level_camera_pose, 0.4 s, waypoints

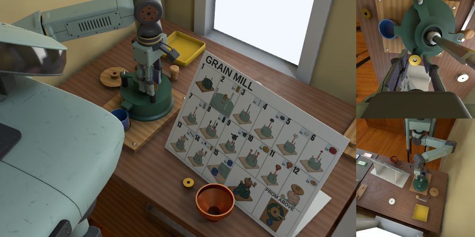R -77 856 940, 0 100 0, 55 0 84, 36. Base. Camera 1004, 0 73 68, 100 1 0
R481714485500600500555500584036 B500500500

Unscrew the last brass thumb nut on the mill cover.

R481714485500600500600500499036
